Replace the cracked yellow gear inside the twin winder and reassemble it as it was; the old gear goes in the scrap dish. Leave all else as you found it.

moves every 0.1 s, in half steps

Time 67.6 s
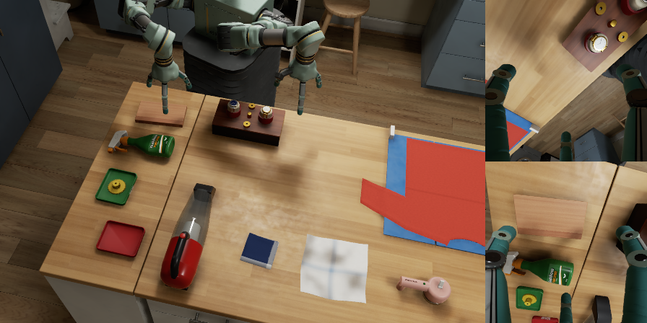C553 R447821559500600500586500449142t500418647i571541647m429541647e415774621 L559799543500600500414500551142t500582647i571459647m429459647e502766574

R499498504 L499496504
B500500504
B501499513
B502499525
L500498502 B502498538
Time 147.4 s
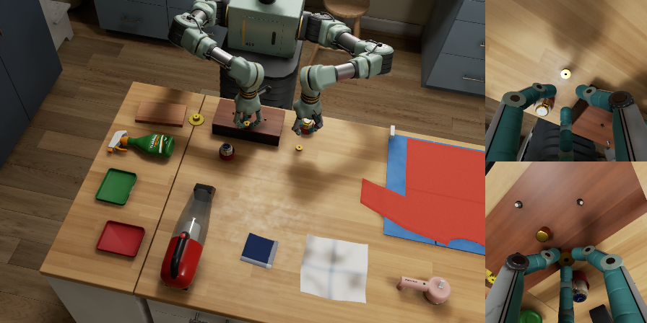C553 R517839543500600500515500401018t500482646i516508647m487508646e462773587 L566828530500600500433500426032t500524646i521488646m479488646e624780568

R503494504498514500500t500504499i495496498m505499498
R503492504500554500500t500499500i501500500m499500500
R503490504500598498500t500498500i502501500m498501500
R503490504500630498500t500497499i502502499m498501499
R498494502500640500500t500496499i503502499m498501499
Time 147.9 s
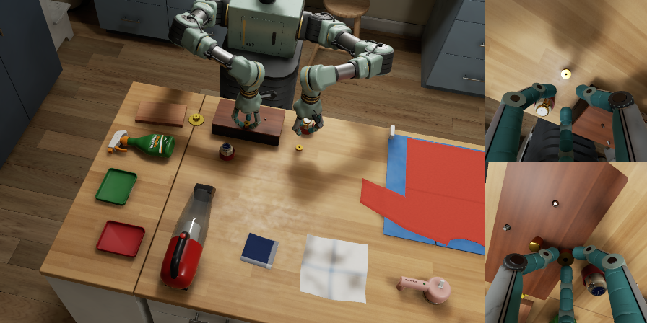C553 R517838543500600500476500403023t500480646i518509647m484510647e462773587 L566828530500600500433500426032t500524646i521488646m479488646e624780568

R496496503500642500500t500497500i503503500m495502499
R498498502500642500500m495502500e499514494
R499498504500642500500t500499501m496502501
R499500504500642500500
R498498502500642500500
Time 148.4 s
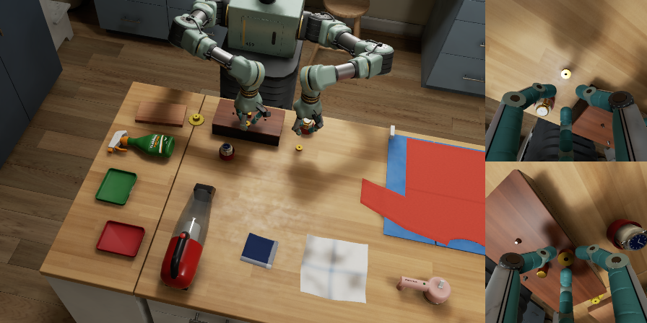C553 R517838543500600500401500488033t500476646i521512647m479512646e462775587 L566828530500600500433500426032t500524646i521488646m479488646e624780568

R498498502500642500500
R498498502500644500500
R499498504498644500500
R499498504498642500500
R499496504498642500500
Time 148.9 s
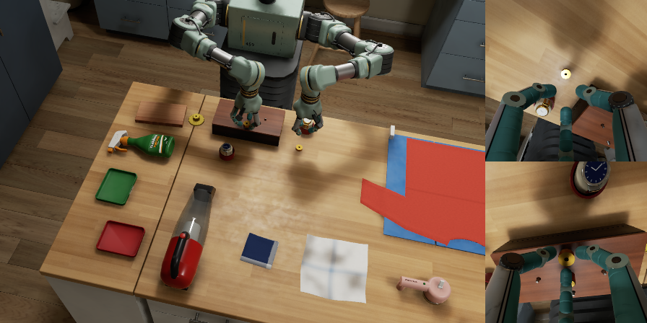C553 R517838543500600500445500584033t500476647i521512647m479513647e462775586 L566828530500600500433500426032t500524646i521488646m479488646e624780568

R498496502500642498500
R498498502500642498500
R498498502500642500500
R498498502500642500500
R499498504500642500500e501518492
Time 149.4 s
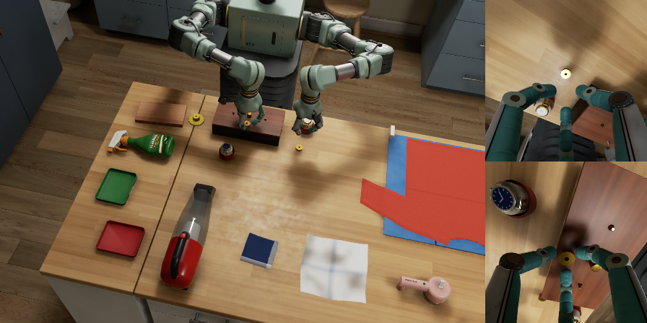C553 R517838543500600500550500586033t500476647i521512647m479513647e461777586 L566828530500600500433500426032t500524646i521488646m479488646e624780568

R499498504500642498500
R496498503500642500500
R498498502500642500500
R498502502500642500500
R498504502500634500500
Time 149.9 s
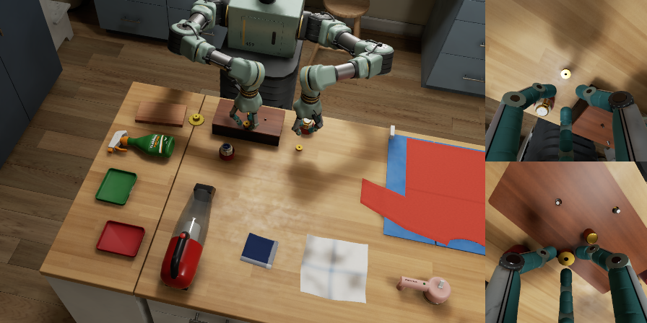C553 R517838543500600500600500494033t500476647i521512647m479513647e460780585 L566828530500600500433500426032t500524646i521488646m479488646e624780568

R498502502500592498500
R499500504500546500500
hold
R499498504
hold
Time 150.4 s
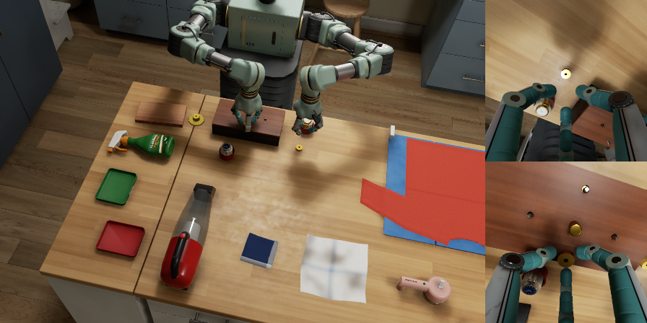C553 R517839543500600500589501454033t500476647i521512647m479513647e460782584 L566828530500600500433500426032t500524646i521488646m479488646e624780568

Rt500504500i496498500m504498500
R498498502500496498500t500505500m504497500
R498498502500494498500t500505500i496498500m504497500
R498498502500492500500t500505500i496498500m505497500
R499498504500492500500t500503500i496498500m505498500
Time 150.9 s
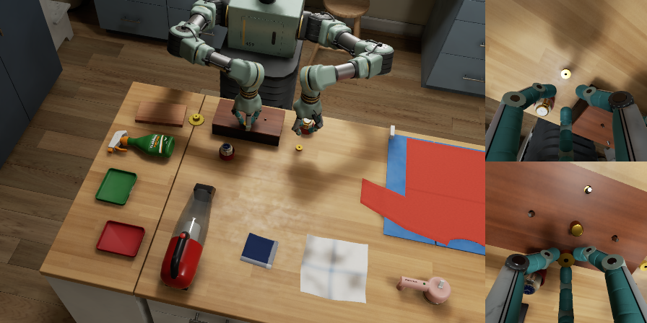C553 R517839543500600500590500457022t500481647i516510647m483509647e460782584 L566828530500600500433500426032t500524646i521488646m479488646e624780568

R499498504498492500500t500499500i498499500m505497500
R498498502500484500500t500505498i495497498m505497498
R498498502500448500500t500511495i489493494m512493493
R498498502500406500500t500516492i482489489m518490488
R499496504500376500500t500516492i482488488m519490488
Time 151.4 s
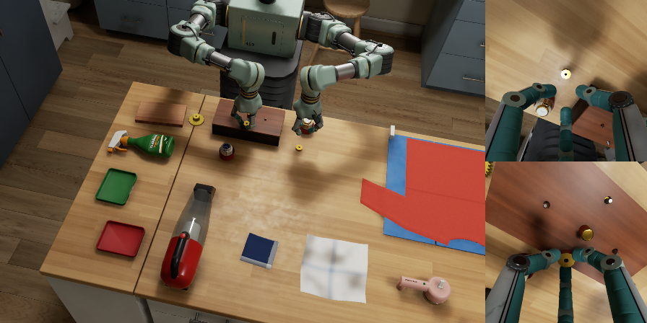C553 R517839543500600500599500485019t500483646i515509646m485508646e460781585 L566828530500600500433500426032t500524646i521488646m479488646e624780568

R499496504500364500500
R499496504500362500500m518491489
R498496502500362500500i483488489m519491489
R498496502498364500500
R498496502498364500500
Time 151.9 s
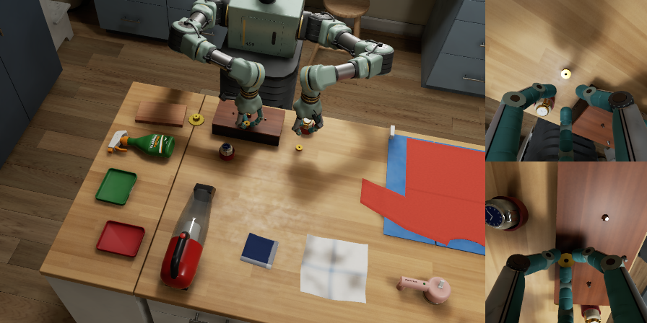C553 R517839543500600500553500585018t500483646i515509646m485508646e461778585 L566828530500600500433500426032t500524646i521488646m479488646e624780568

R496496503500364500500
R496496503500364500500
R498496502500364500500
R498496502500362500500
R498496502500362500500
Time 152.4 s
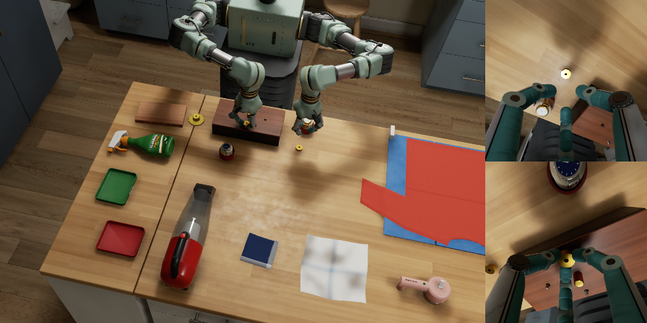C553 R517839543500600500451500587018t500483646i515509646m485508646e461776586 L566828530500600500433500426032t500524646i521488646m479488646e624780568

R498496502500362500500t500514493i483487489m519491489
R498496500500364500500
R498496500500364500500
R498496502500364500500
R498496502500362498500
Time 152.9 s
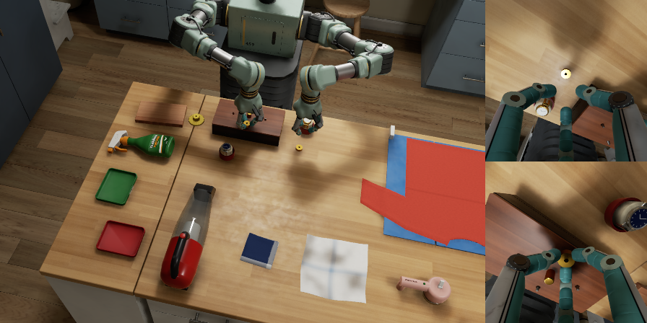C553 R517839543500600500400500500018t500483646i515509646m485508646e462775587 L566828530500600500433500426032t500524646i521488646m479488646e624780568

R498498502500362498500
R498498502500364500500
R498498502498364500500
R500498502498364500500
R500498502500362500500
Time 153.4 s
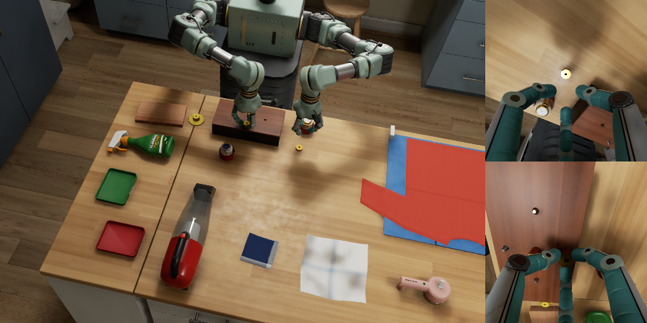C553 R517839543500600500452500412018t500483646i515509646m485508646e462774587 L566828530500600500433500426032t500524646i521488646m479488646e624780568

R500498502500370500500
R500494502500410500500
R500492502500456500500
R500490502
R501490504
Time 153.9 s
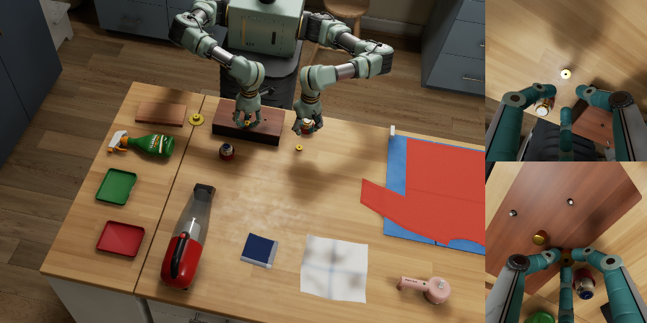C553 R517838543500600500500500400018t500483646i515508646m486508646e462773587 L566828530500600500433500426032t500524646i521488646m479488646e624780568

Rt500513494i485488490m516492491
Rt500514493i483487489m518491489
R498496502t500510496i487491493m512494494
hold
Rm511494494
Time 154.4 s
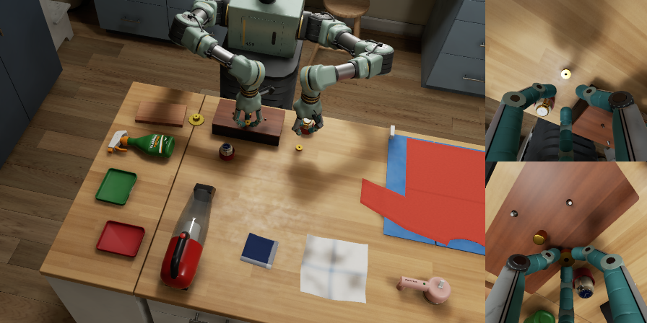C553 R517837543500600500500500400019t500483647i517508647m486509646e463772588 L566828530500600500433500426032t500524646i521488646m479488646e624780568

R495496505500504500500t500511495i486492492 Lt500497500i497501500m503502500
R484486513500524500500 Lt500496499i494503498m506503498
R468476526500550500500 L495498505t500498500i498501500m502501500
R444476542500582498500 L476496514t500495498i493504497m507504497
R424484555500606498500m510493494 L452496528t500488495i485509492m515509492
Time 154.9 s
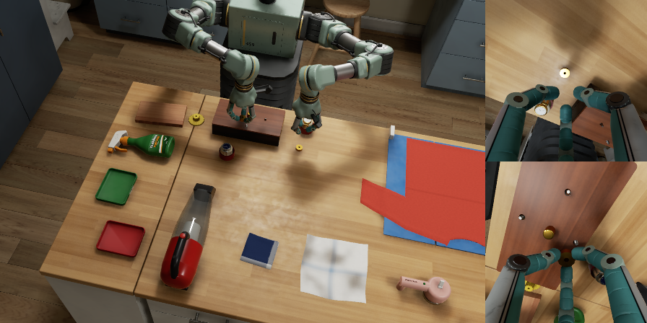C553 R511834548500600500466500406019t500483647i517508646m486509646e457770590 L564828531500600500433500425019t500519645i515491644m485491644e624780568

R409492564500622500500i484492492m511492494 L424496543t500497500i496502499m504502499
R406496566500628500500t500513494i483491491m513492493 L403498553t500505503i506496504m493496504
R406498568500630500500t500515493i481489489m515491491e403510549 L394498558
R408498568500630500500i481489488m516491490 L392498558
R408500568502630500500 L392498560e413506474
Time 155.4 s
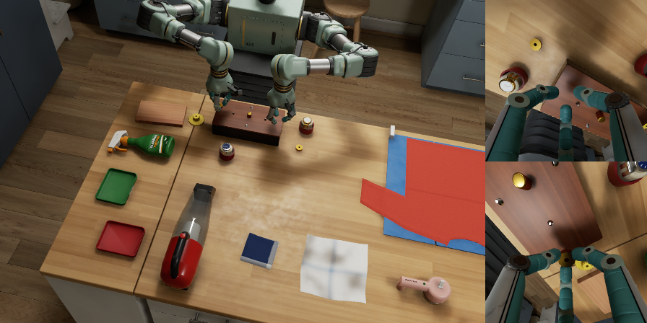C553 R490834562500600499403500477018t500483646i516508646m486508646e434770601 L542828542500600500433500426025t500521647i517490647m482489647e611779563

R408502568502630500500m516491491 L392500560e409506477
R408508568500630500500 L396504558i501500500e407510479
R408512566500630500500 L405510552
R410516566500632500500 L428520540
R414522565502632500500 L454526528
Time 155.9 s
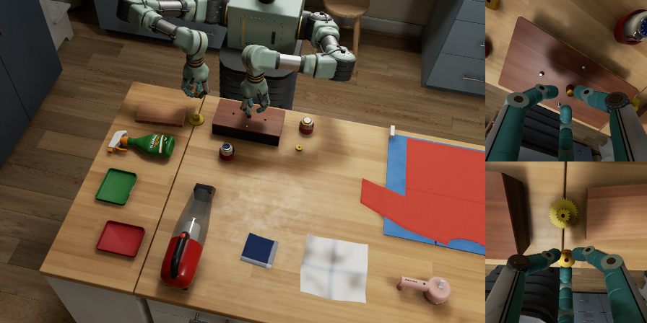C553 R469837577500600499430501571018t500483646i516508646m486508646e414775618 L521831554500600500433500426026t500521647i518489647m482489647e592781559

R417534562502630500500 L480520515
R423544559502628500500 L495508507
R435560549500626500500
R451570536500616502500
R473568523500586502500
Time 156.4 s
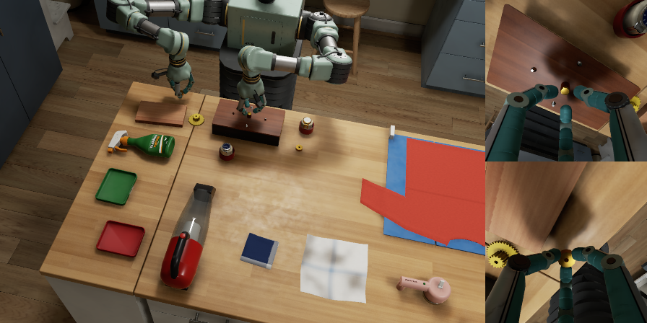C553 R454850589500600499518500598018t500483646i516508646m486508646e400787633 L519833555500600500433500426026t500521647i518489647m482489647e589783558

R489556510502554500500
R501532504500524500500
Rt501510495i486492493m510494495
Rt501510495 L502498502
R502498502500500500500t501512494i484491491m512493493
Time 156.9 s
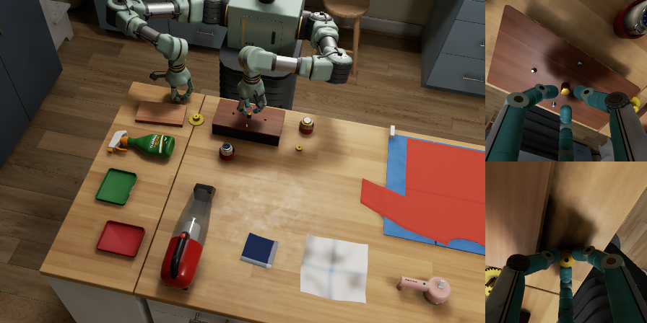C553 R453856589500600499534500594019t500483646i516508646m486508646e398792634 L519833555500600500433500426026t500521647i518489647m482489647e589783558

Rt501514493i482490489m514492492
Rt501515493i480489489m516491491
Rt501515493
Rt501514493i481489489 L504498501
Rt501514493 L506498501
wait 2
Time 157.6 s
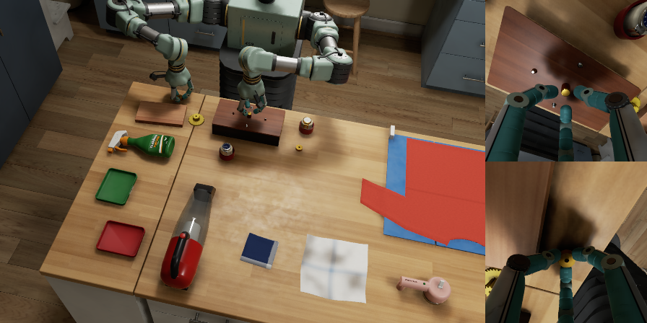C553 R453856589500600500535500594018t500484646i516509646m486508646e398792634 L520833554500600500433500426026t500521647i518489647m482489647e590783558

hold
L505510503
L505520503
L505532503
L502532502
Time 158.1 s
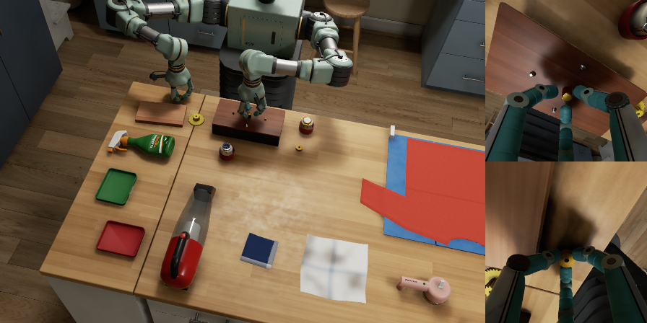C553 R453856589500600500535500594018t500484646i516509646m486508646e398792634 L520838555500600500433500426026t500521647i518489647m482489647e590785558

L502522502
L502510502
hold
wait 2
Rt501507497i490494495m508496496 Lt500494500i495503500m505503500
R502498502500498500500t500499500i499500500m501500500
